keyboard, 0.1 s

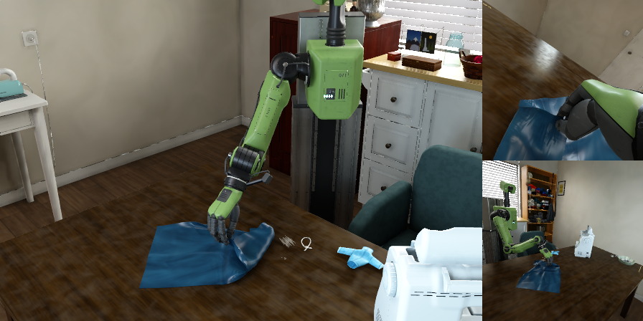R -54 782 1162, 3 99 -12, -65 -7 -76, 0, tips 17 45 122, 21 57 126, 4 54 124, -12 51 122. Camera 857, -1 42 91, 100 2 0

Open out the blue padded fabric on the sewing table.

> d2 r4 s1 thumb 1 3 -2 index 0 -3 -1 middle 0 -2 -1 ring 0 -1 0
